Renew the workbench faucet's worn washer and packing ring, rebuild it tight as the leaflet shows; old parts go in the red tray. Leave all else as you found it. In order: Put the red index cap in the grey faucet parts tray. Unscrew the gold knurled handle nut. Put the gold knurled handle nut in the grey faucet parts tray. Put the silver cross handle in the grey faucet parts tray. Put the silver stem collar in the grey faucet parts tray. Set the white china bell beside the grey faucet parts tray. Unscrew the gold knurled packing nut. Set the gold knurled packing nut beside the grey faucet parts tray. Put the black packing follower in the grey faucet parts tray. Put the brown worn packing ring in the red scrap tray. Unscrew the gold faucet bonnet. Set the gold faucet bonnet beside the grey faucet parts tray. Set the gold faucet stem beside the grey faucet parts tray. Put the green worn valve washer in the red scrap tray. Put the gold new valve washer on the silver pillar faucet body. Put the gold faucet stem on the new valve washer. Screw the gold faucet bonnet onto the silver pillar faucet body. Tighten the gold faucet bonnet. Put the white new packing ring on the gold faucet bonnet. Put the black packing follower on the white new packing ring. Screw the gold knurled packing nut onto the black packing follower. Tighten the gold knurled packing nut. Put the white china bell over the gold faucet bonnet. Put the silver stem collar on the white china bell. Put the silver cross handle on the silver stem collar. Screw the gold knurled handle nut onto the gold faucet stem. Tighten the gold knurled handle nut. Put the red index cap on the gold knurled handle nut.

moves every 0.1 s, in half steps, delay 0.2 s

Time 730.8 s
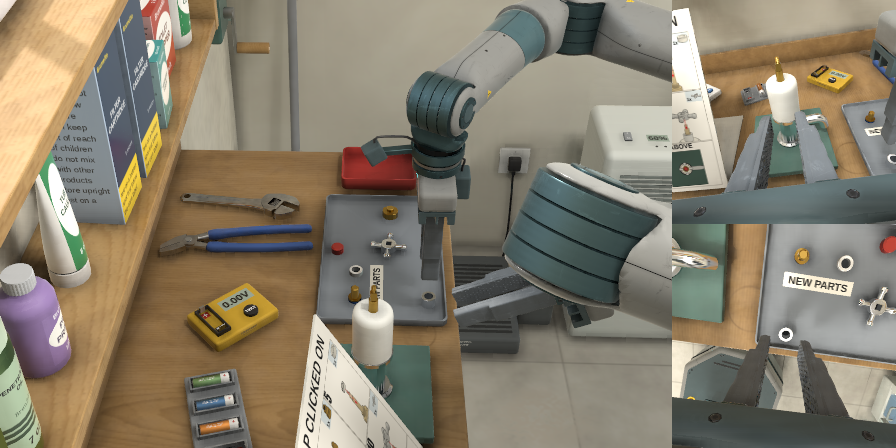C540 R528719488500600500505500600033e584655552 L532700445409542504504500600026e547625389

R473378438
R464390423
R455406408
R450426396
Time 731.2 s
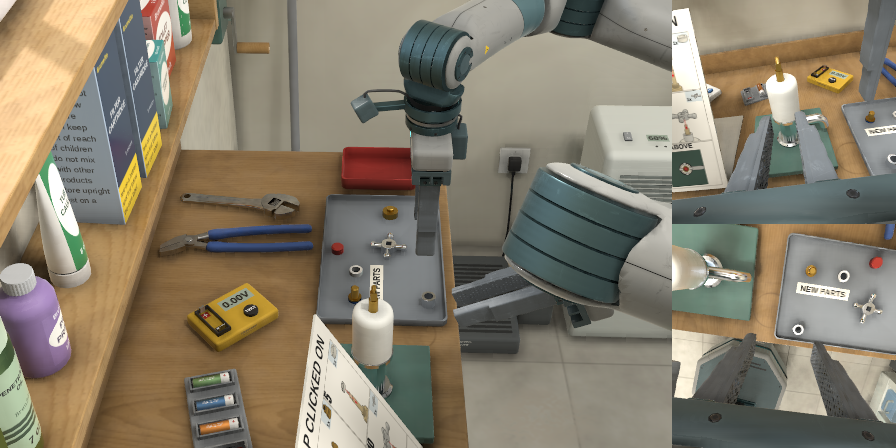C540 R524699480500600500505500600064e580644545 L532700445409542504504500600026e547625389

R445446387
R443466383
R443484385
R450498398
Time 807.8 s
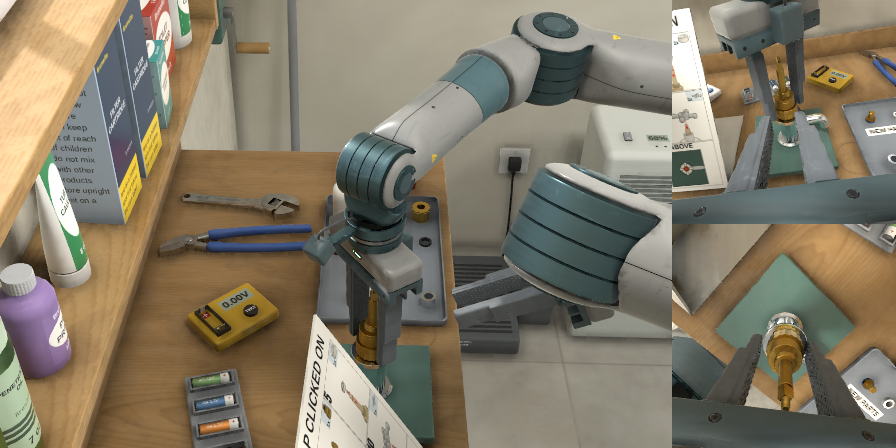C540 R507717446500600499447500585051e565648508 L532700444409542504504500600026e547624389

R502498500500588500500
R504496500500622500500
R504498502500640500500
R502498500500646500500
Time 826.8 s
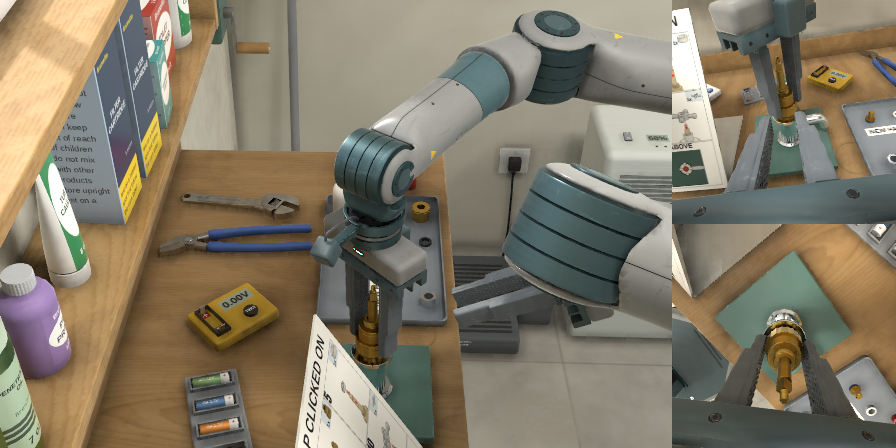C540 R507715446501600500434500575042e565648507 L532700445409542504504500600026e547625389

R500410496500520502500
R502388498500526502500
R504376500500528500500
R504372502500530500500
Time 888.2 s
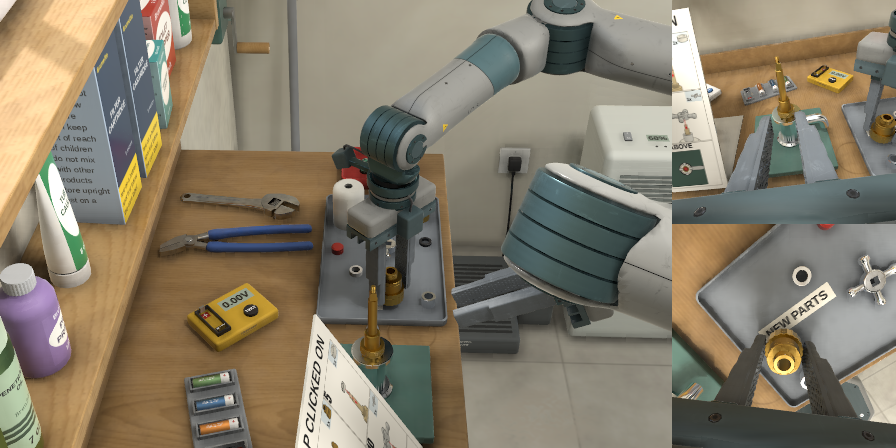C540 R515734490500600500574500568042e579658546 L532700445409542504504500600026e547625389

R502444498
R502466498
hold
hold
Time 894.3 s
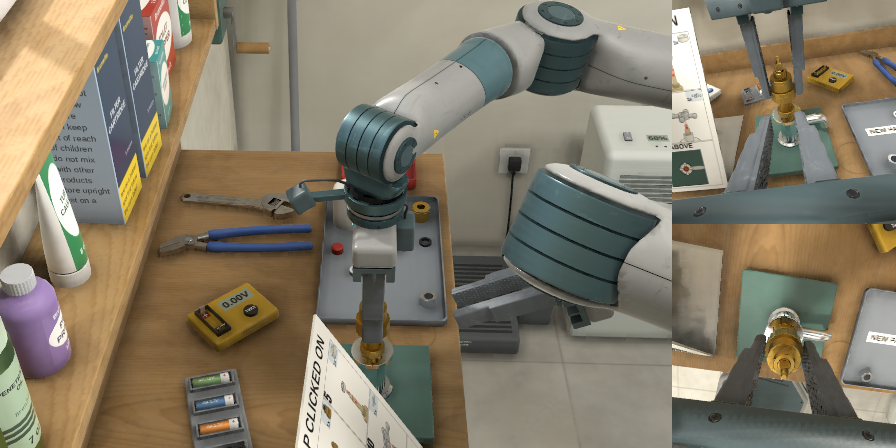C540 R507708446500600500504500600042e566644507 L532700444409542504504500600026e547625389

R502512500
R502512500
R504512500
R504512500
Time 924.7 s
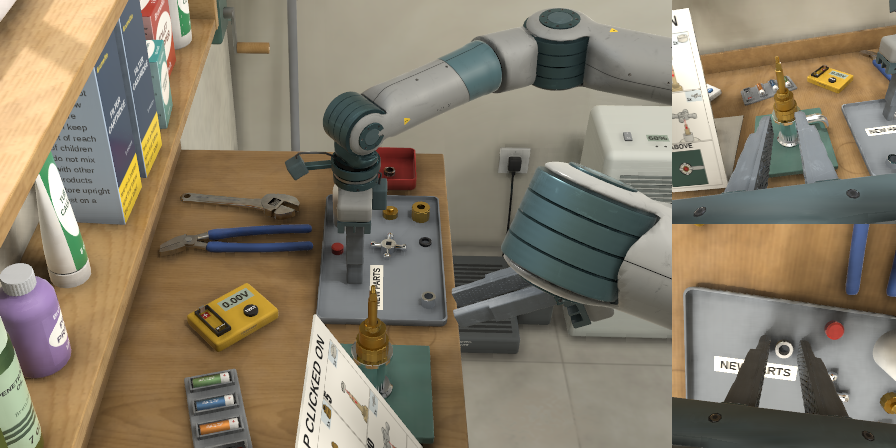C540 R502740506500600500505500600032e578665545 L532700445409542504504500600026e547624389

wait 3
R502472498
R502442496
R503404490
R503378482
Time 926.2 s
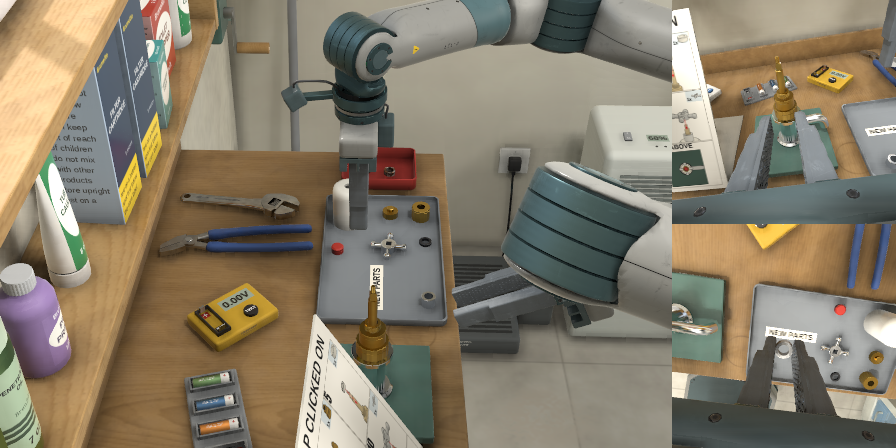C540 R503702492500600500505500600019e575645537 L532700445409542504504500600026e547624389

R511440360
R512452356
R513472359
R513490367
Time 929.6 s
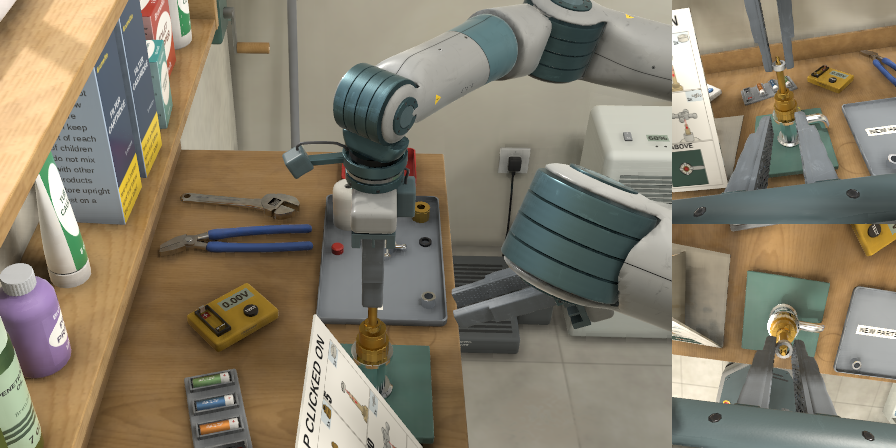C540 R506696446500600500505500600019e566639505 L532700444409542504504500600026e547625389

R502512500
R502514500
R502514500
R502514500
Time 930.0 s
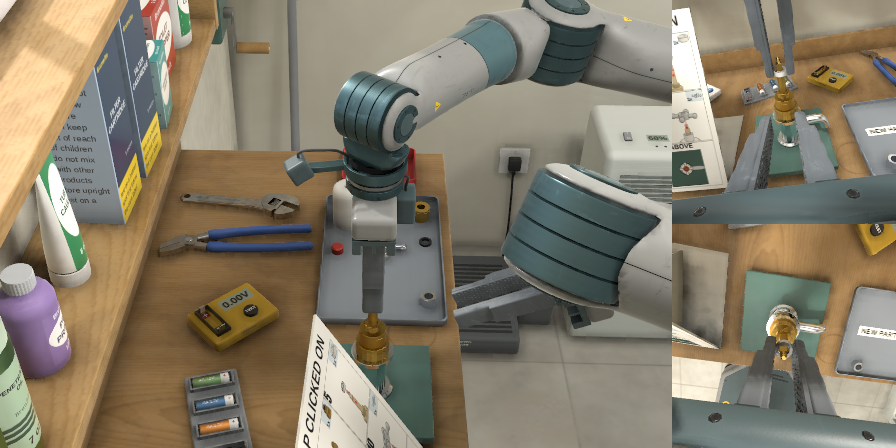C540 R506698446500600500505500600019e566640506 L532700444409542504504500600026e547624389

R502514500
R504514500
R504512500
R504512500
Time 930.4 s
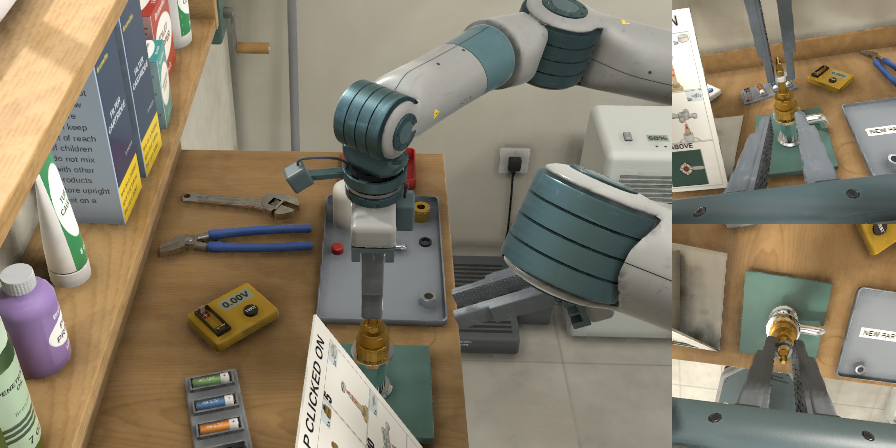C540 R506701446500600500505500600019e566642506 L532700444409542504504500600026e547624389

R502512500
R502514500
R502514500
R502514500
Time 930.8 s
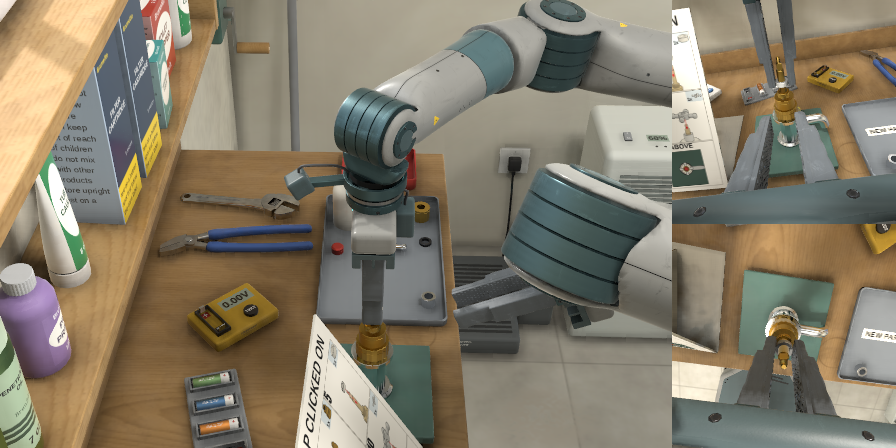C540 R506703446500600500505500600019e566643506 L532700444409542504504500600026e547624389

R502512500
R502508500
hold
hold
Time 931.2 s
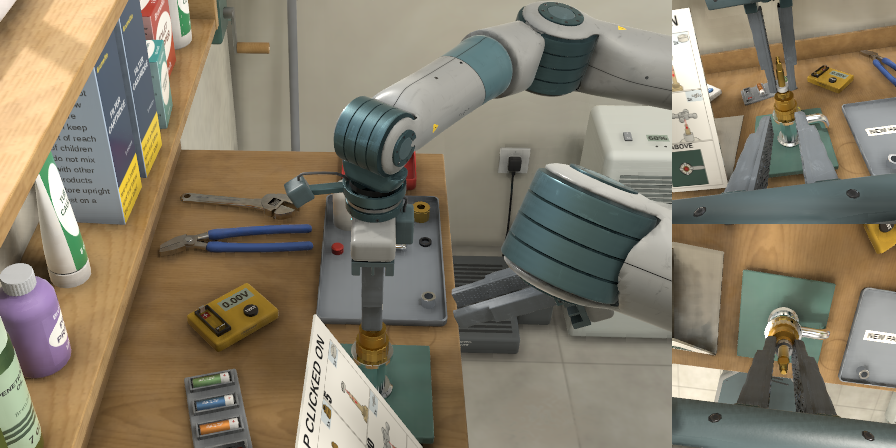C540 R506706446500600500505500600019e566644507 L532700444409542504504500600026e547624389

hold
R504500500500500500513
hold
hold
R502498500
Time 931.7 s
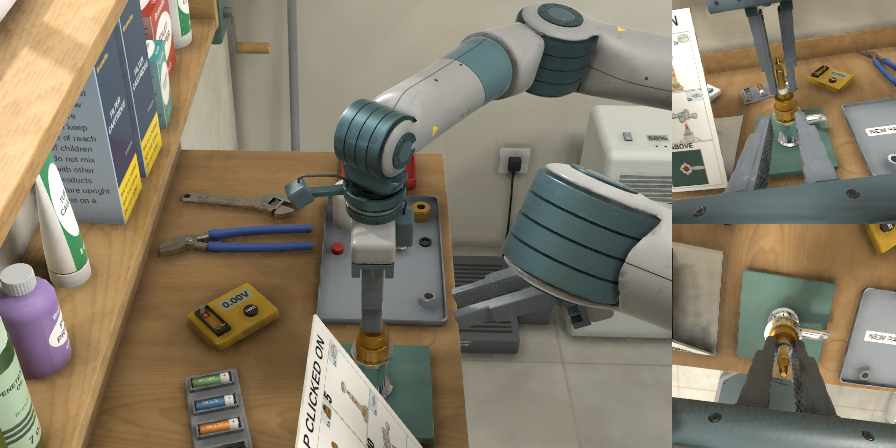C540 R506706446500600500505500600021e566645507 L532700444409542504504500600026e547624389

R502484500
R502460500
R502430500
R504404500
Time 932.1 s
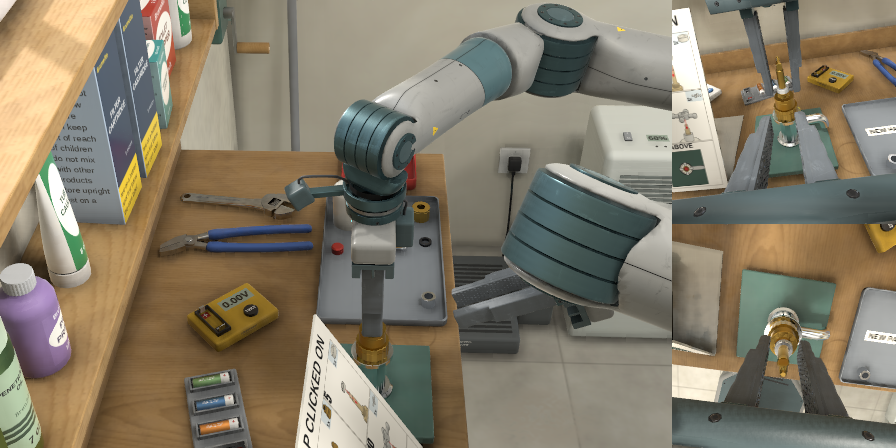C540 R506706446500600500505500600032e566645507 L532700444409542504504500600026e547625389

R506396504
R509406515
R515434537
R523466568
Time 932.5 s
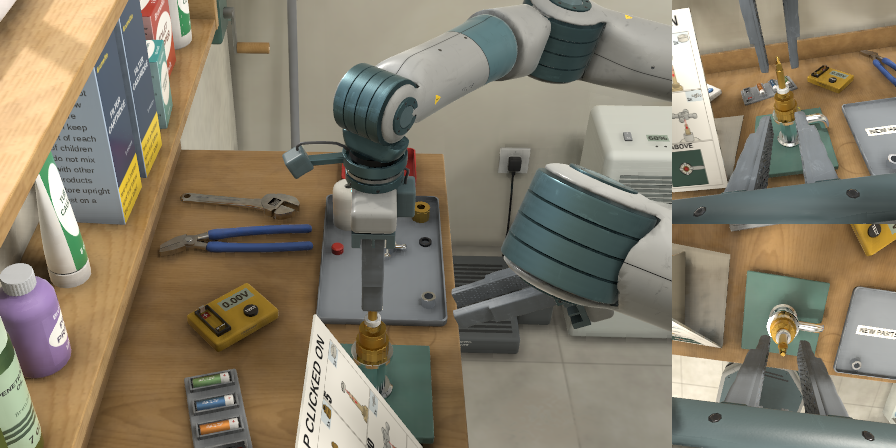C540 R506694446500600500505500600032e567638505 L532700444409542504504500600026e547624389

R531498593500502500500
R537526611500504500500
R541546620
R540560622500504500500
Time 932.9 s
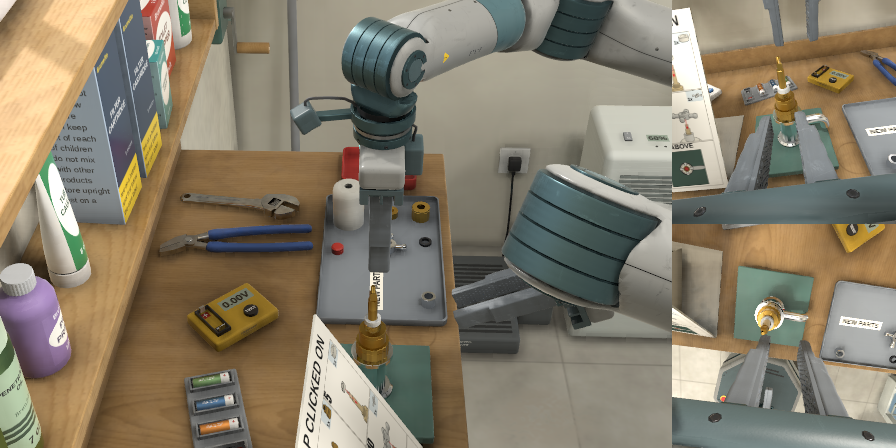C540 R509686455500600500505500600032e569634513 L532700444409542504504500600026e547625389

R541568620500504500500
R539574617500506498500
R539576613500506498500e546546602
R539578613e550548598
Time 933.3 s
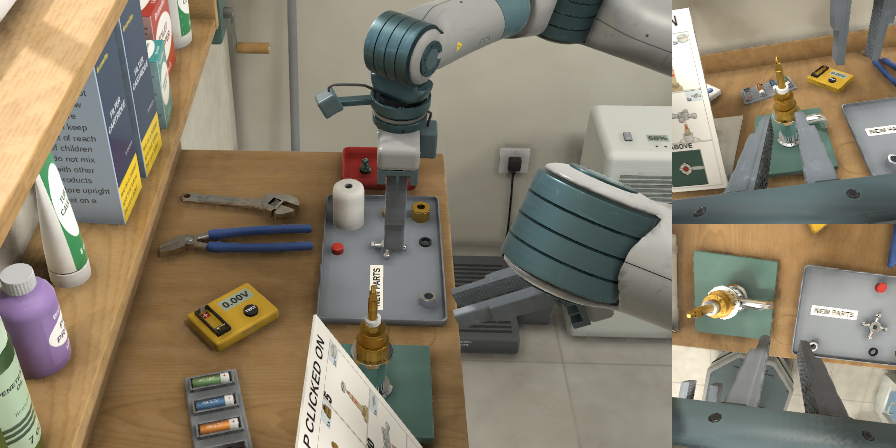C540 R515695474499600500507500600032e575640533 L532700445409542504504500600026e547625389

R539580612500504500500e553546593
R537582611500506500500
R537584609
R535584609500506500500
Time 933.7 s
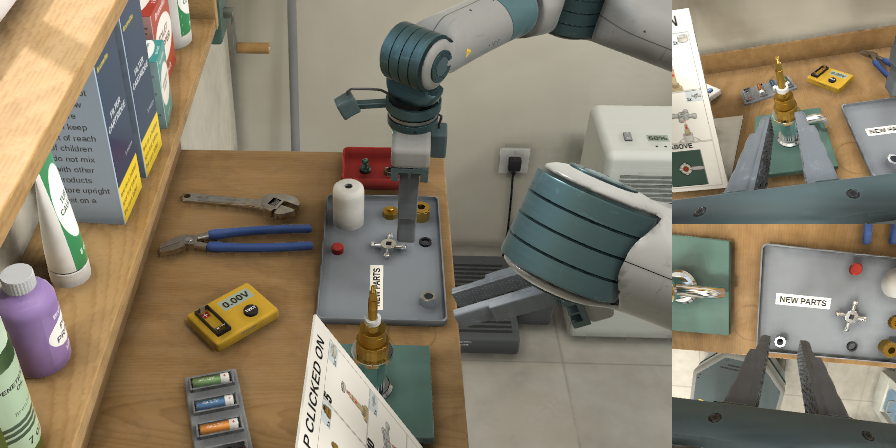C540 R520707492499600500510500600032e583647550 L532700445409542504504500600026e547624389

R536584605
R534582601500504500500
R531574589
R526560570
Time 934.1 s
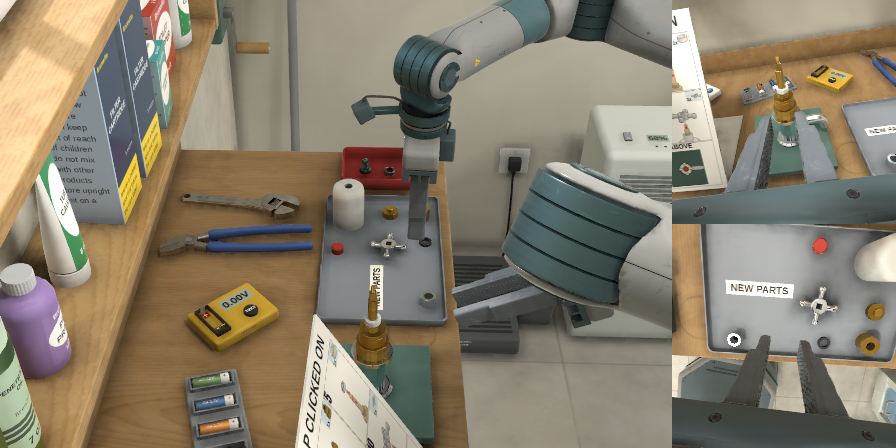C540 R526721510499600500513500599032e593655563 L532700445409542504504500600026e547625389

R518540548
hold
hold
R504500502
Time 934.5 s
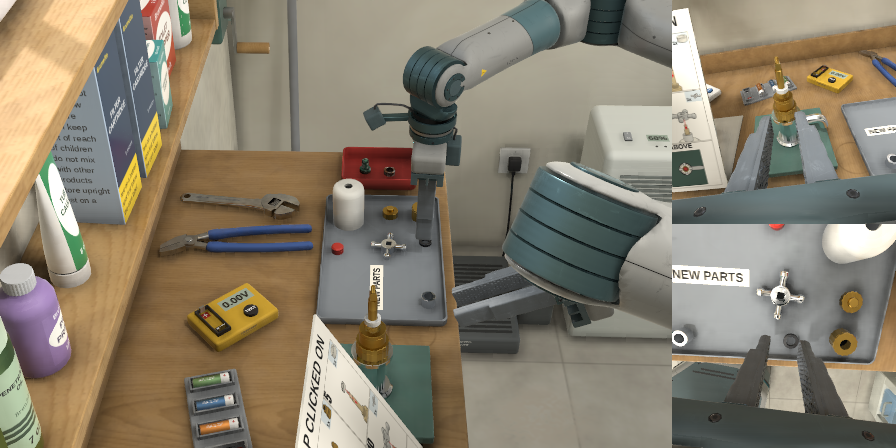C540 R530732522500600499514501599032e600661571 L532700445409542504504500600026e547625389

hold
hold
hold
hold
hold
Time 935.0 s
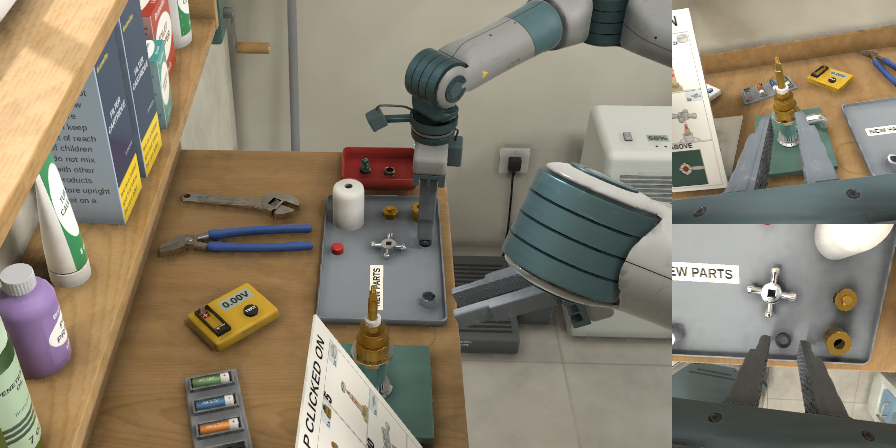C540 R531733524500600500514500599032e602661572 L532700445409542504504500600026e547625389

R498496494
hold
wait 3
R502510498
R502522498
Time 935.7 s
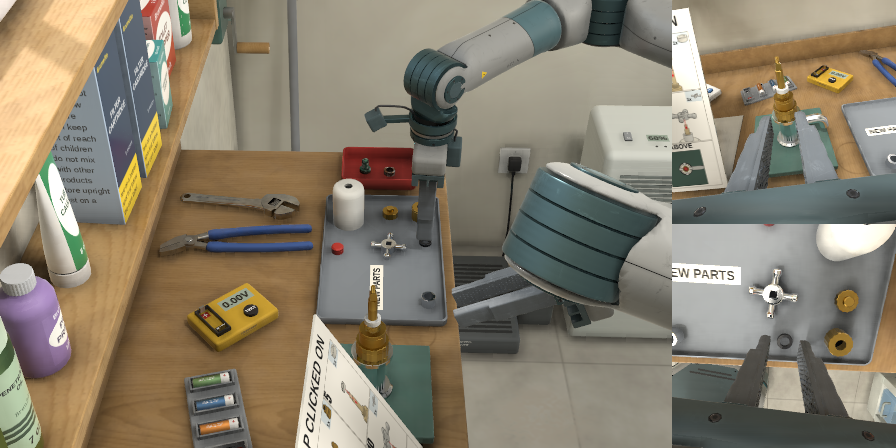C540 R530733524500600500514500599032e601661571 L532700445409542504504500600026e547625389

R502532498
R502534498
R502528498
R502518498
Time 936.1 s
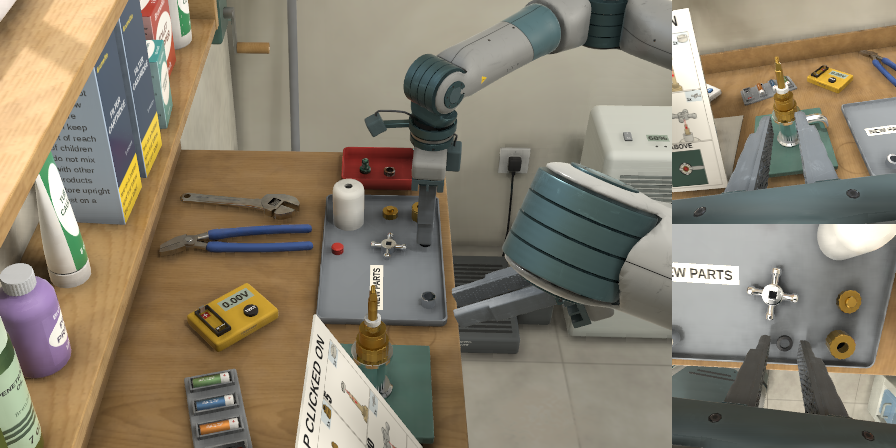C540 R530736524500600500514500599032e601663571 L532700445409542504504500600026e547625389

hold
R502502498
hold
R502498498500500500468
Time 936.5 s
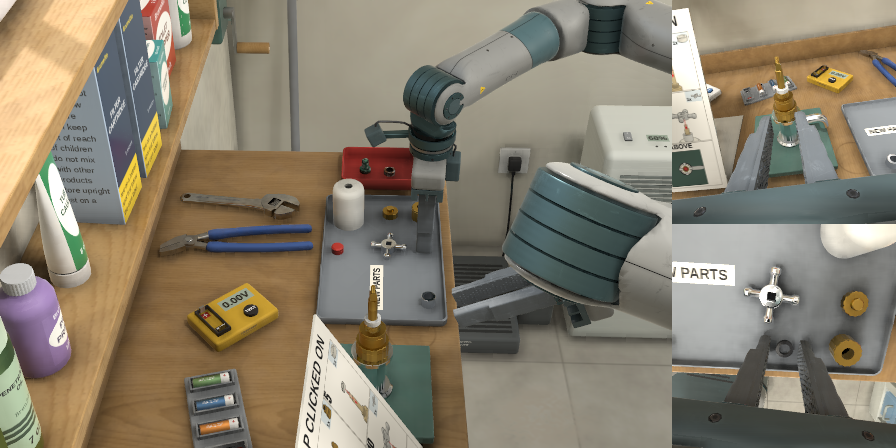C540 R530740524500600500514500599032e601665571 L532700445409542504504500600026e547625389

hold
hold
hold
hold
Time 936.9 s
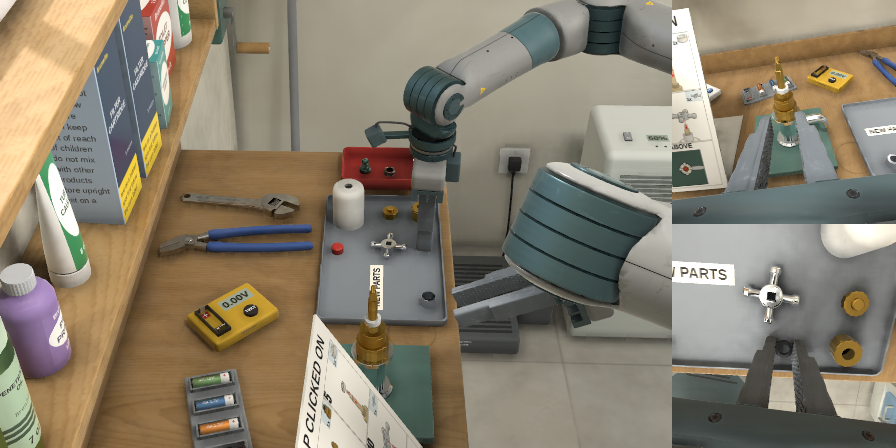C540 R530740524500600500514500599019e601665571 L532700445409542504504500600026e547625389

hold
R500470496
R501440492e493466493 Le498504498
R494406475
R488386453
R480380426500498498500
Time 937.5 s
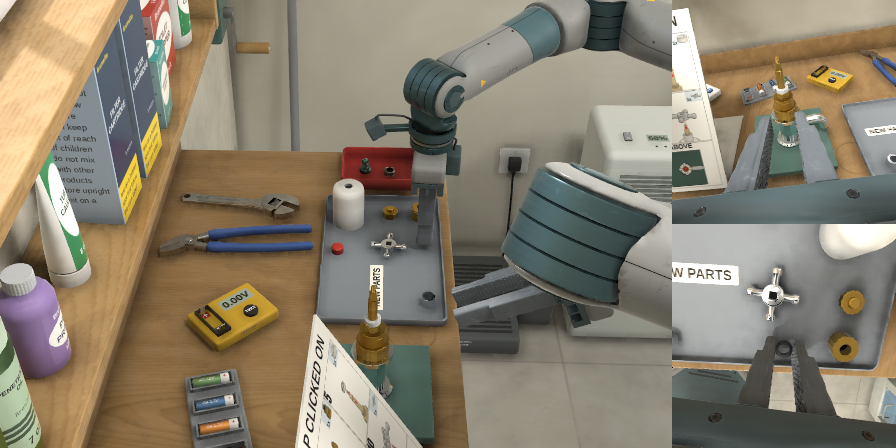C540 R530735523499600500514500599019e601663571 L532700445409542504504500600026e547625389

R475382408500496498500
R470390395502494498500
R467398385
R466406379500494500500
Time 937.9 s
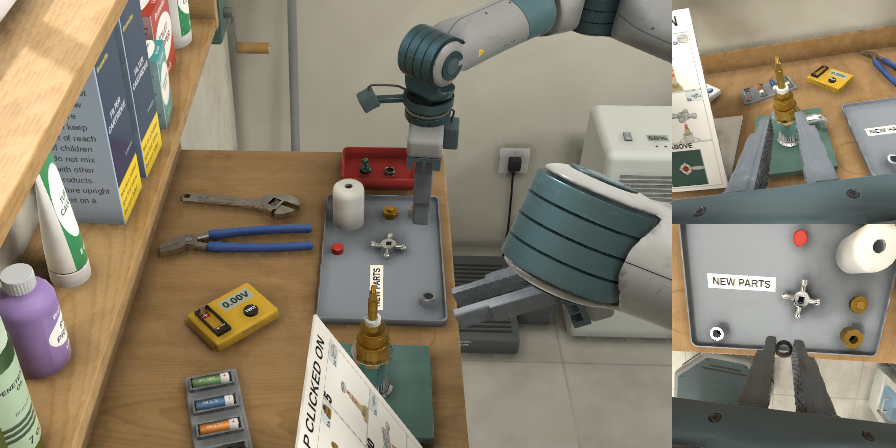C540 R527717512500600500513500599019e595654566 L532700445409542504504500600026e547625389

R464412375
R464416371500494502500e436448393
R463424367e439450385
R463428365500494502500
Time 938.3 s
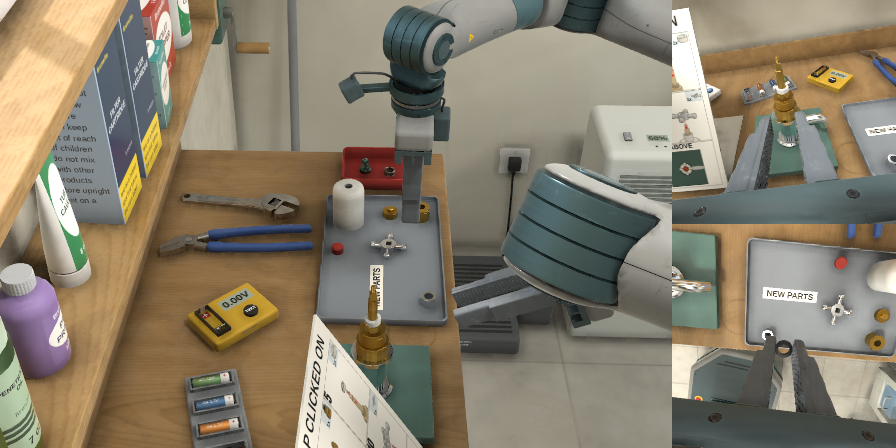C540 R521702494500600500510500600019e585646552 L532700445409542504504500600026e547625389

R461434362
R461442358500496500500
R461452358500496500500
R461468362500496502500
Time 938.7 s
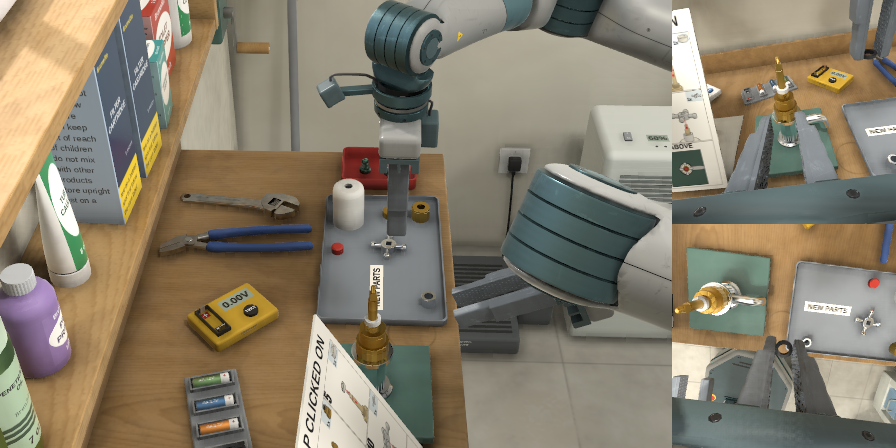C540 R514691472500600500507500600019e575638534 L532700445409542504504500600026e547625389

R464486375500496502500
R475510406
R485526441
R492526471
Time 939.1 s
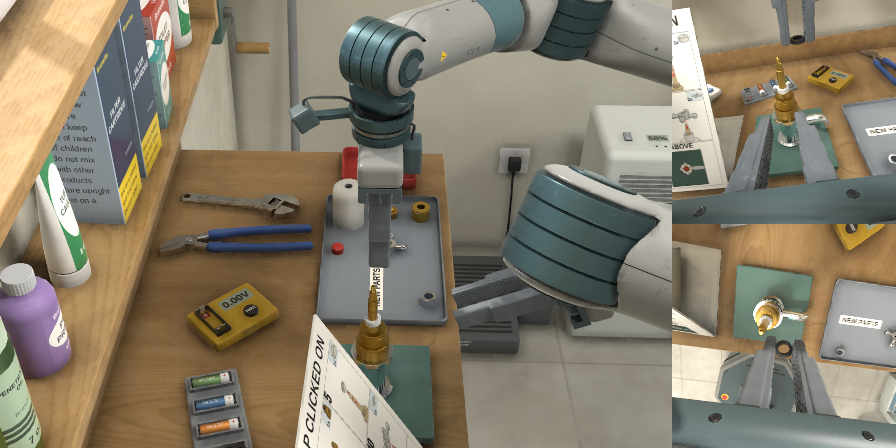C540 R508686451501600500505500600019e569634511 L532700444409542504504500600026e547625389

R499516488
hold
hold
hold
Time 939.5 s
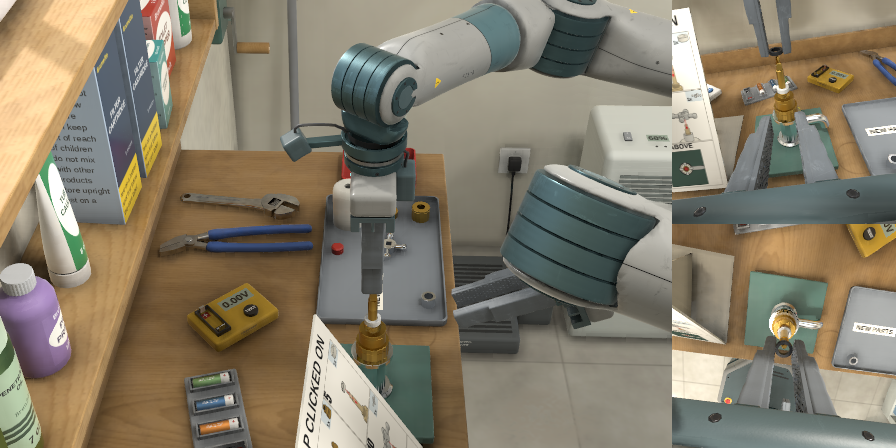C540 R506690446500600500505500600019e567636504 L532700444409542504504500600026e547625389

R502498500
hold
R502500500
R504502502
R504506502
R504508502
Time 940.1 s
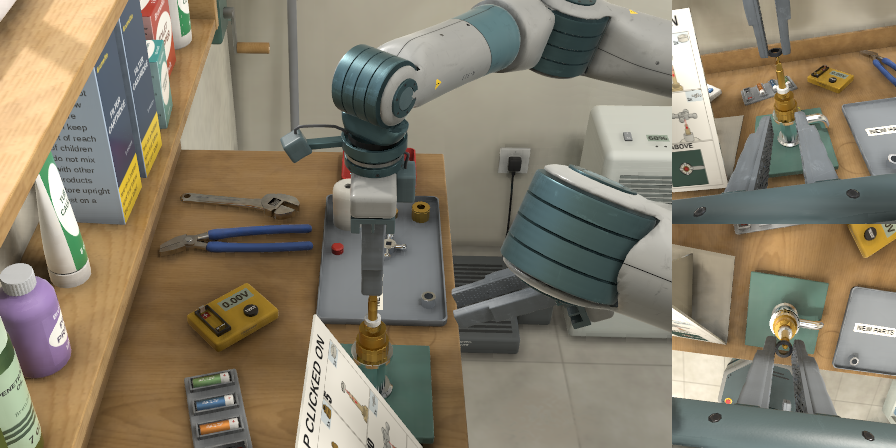C540 R506690446500600500505500600019e567636504 L532700444409542504504500600026e547625389

R502510500
R502512500
R502512500
R502514500
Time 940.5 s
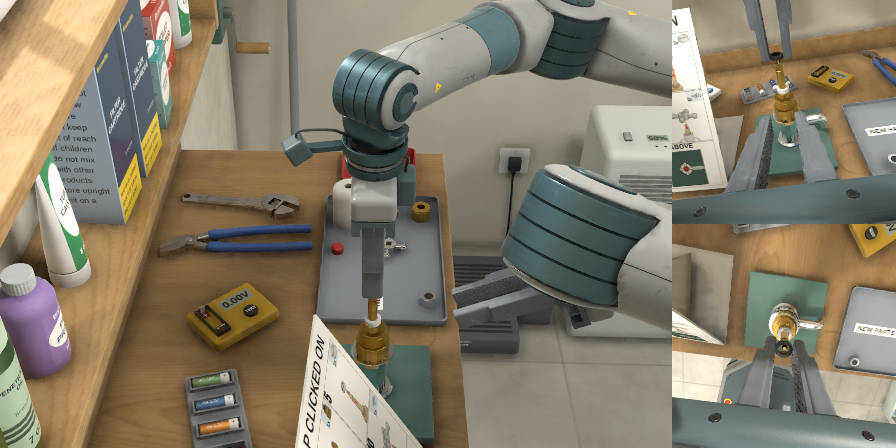C540 R506692446500600500505500600019e567637504 L532700444409542504504500600026e547625389

R502514500
R502514500
R502512500
R504512500
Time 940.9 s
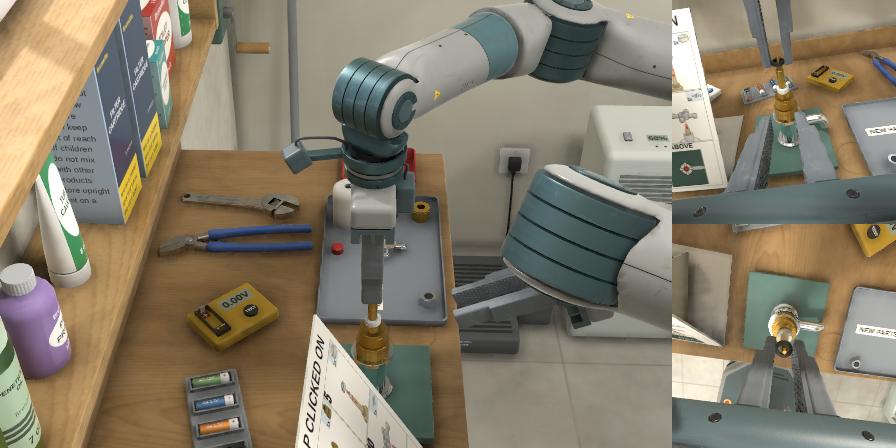C540 R506694446500600500505500600019e566638505 L532700444409542504504500600026e547625389

R504512500
R504512500
R502512500
R502512500
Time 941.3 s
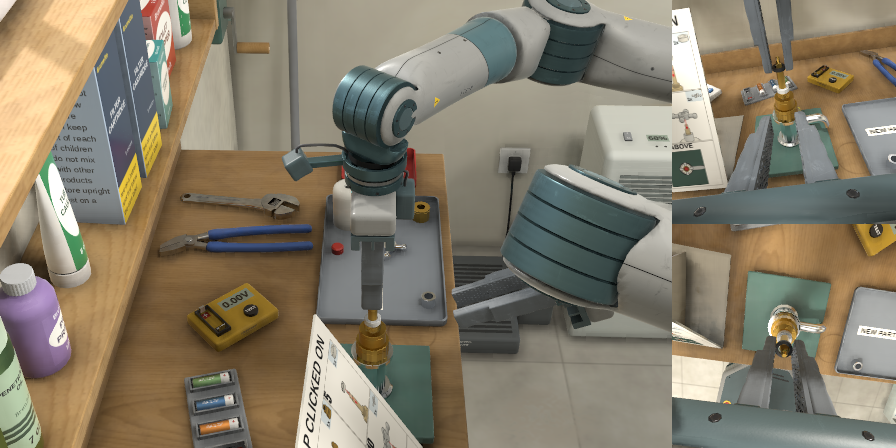C540 R506696446500600500505500600019e566640505 L532700444409542504504500600026e547625389

R502514498
R504514498
R504514500
R502512500
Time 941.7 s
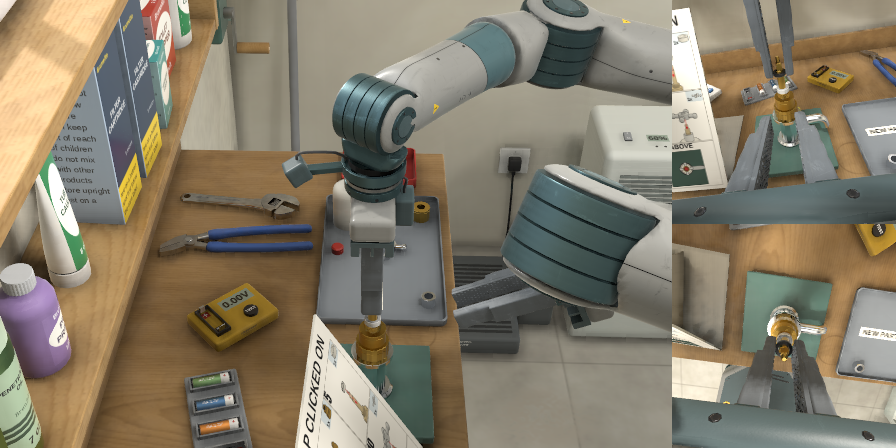C540 R506699446500600500505500600019e566641505 L532700444409542504504500600026e547625389

R502512500
R502512500
R502512500
R502512500
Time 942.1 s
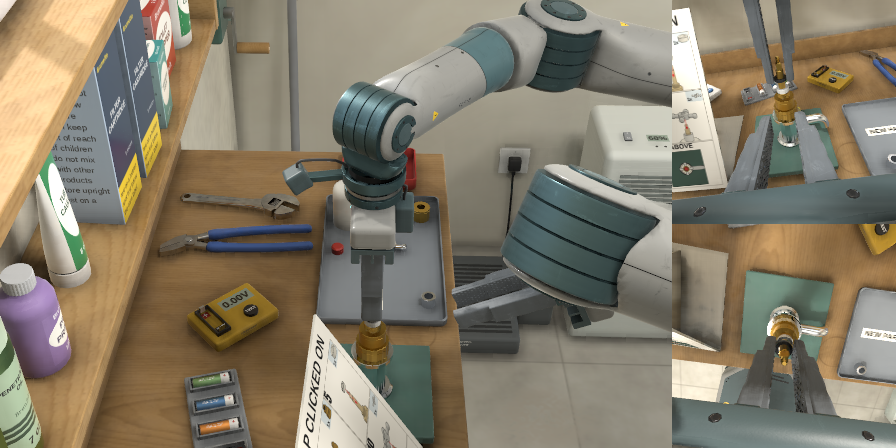C540 R506701446500600500505500600019e566642506 L532700444409542504504500600026e547625389

R502512500
R504512500
hold
hold
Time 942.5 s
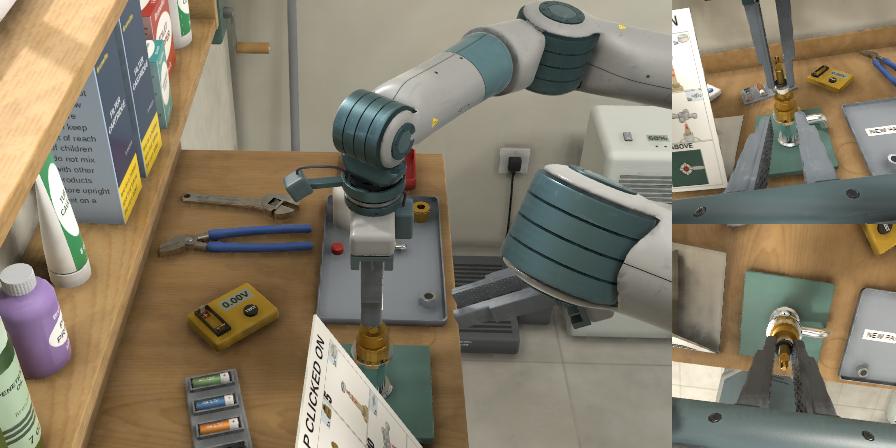C540 R506703446500600500505500600019e566644506 L532700444409542504504500600026e547625389

R502500500
hold
hold
hold
hold
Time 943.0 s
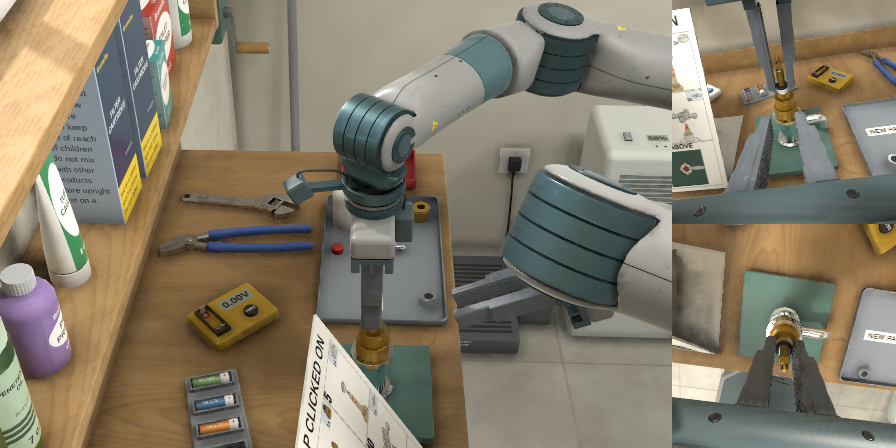C540 R506704446500600500505500600019e566644506 L532700444409542504504500600026e547625389

hold
R504500502
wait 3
R504500500500500500513
hold
hold
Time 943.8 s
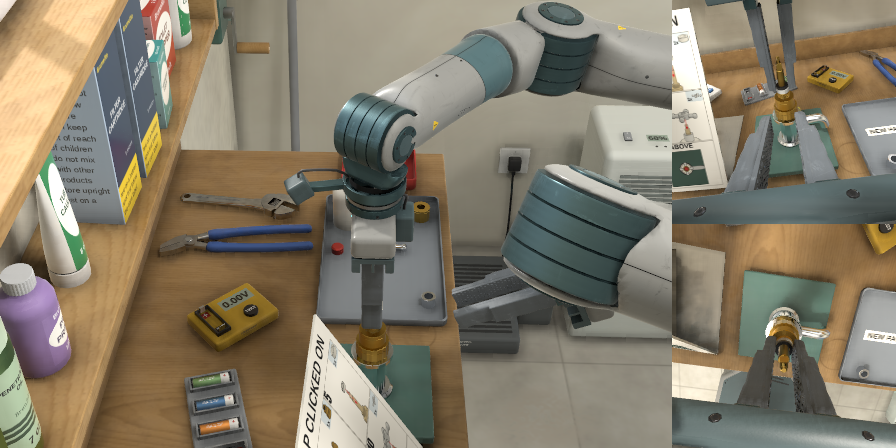C540 R506704446500600500505500600019e566644507 L532700444409542504504500600026e547625389

hold
R502492500
R502470500
R502444500
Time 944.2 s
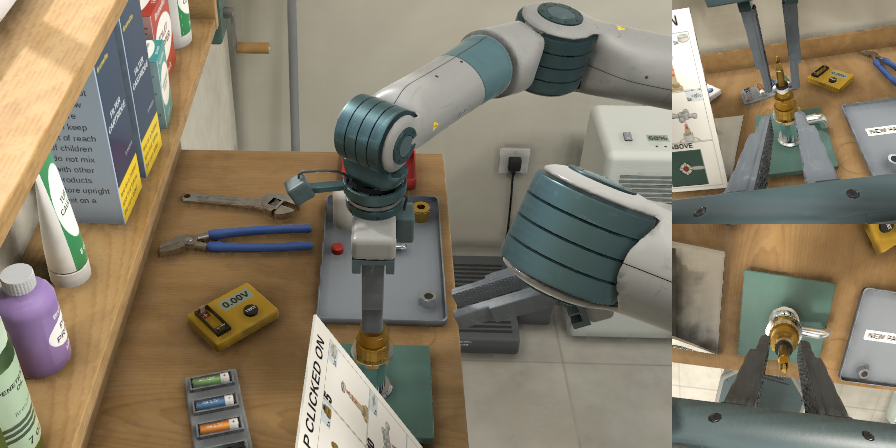C540 R506705446500600500505500600032e566645507 L532700444409542504504500600026e547625389

R504418500
R506404504
R510416525500502500500
R516440551500504500500
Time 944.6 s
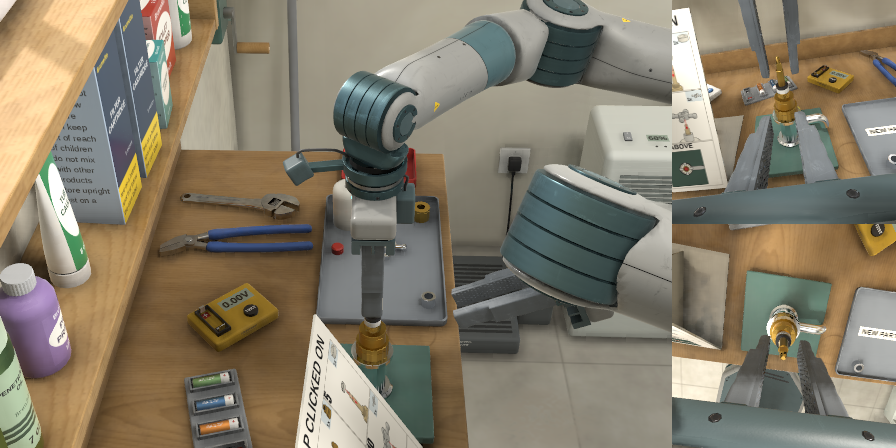C540 R506696446500600500505500600032e566641506 L532700444409542504504500600026e547625389

R523474588500506500500
R529500617500508500510e527500609
R535520633500508500500
R539534640500510500500
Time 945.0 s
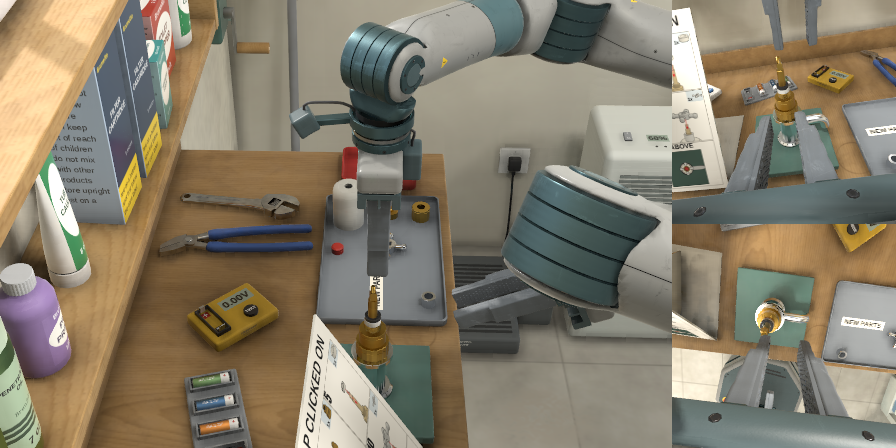C540 R508687455500600500507500600032e568635511 L532700444409542504504500600026e547625389

R539544640500510500500
R539550640500510498500
R537554639500510498500
R537558637500510498500
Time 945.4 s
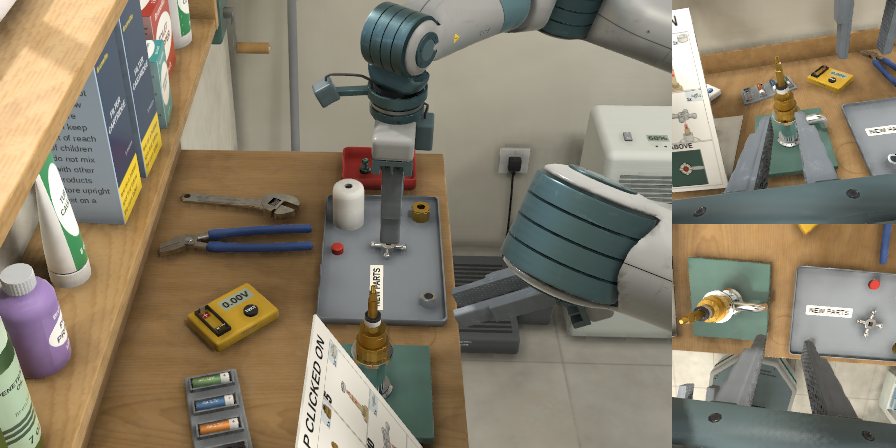C540 R514693477499600500512500599042e575638532 L532700445409542504504500600026e547625389

R537562637500510498500
R537564635500510498500
R537566633500510500500e565538590
R536568631502510500500
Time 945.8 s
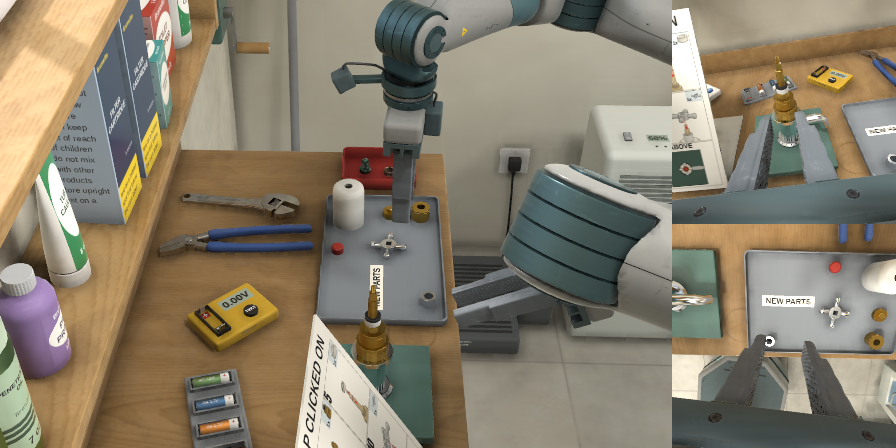C540 R519703499500600499517501598042e584644551 L532700445409542504504500600026e547625389

R536572629502510500500
R536574627502510500500
R534576621500508500500
R531578613500506500500
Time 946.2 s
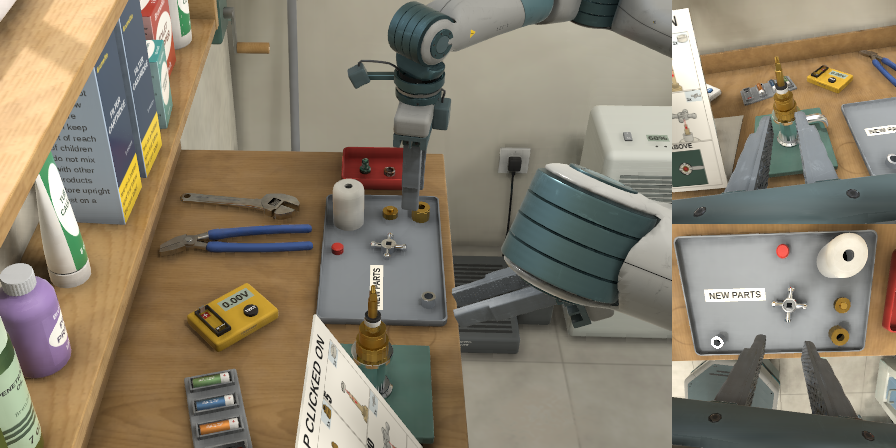C540 R525714520500600500523500597042e595650565 L532700445409542504504500600026e547625389

R525572588
R519560562
R511538533
hold
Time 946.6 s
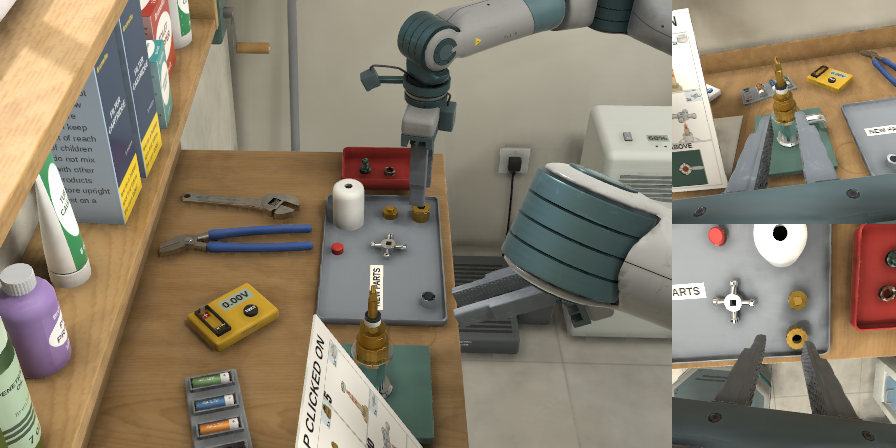C540 R529726538500600499526501597042e605657575 L532700445409542504504500600026e547625389

R502506504
hold
hold
hold
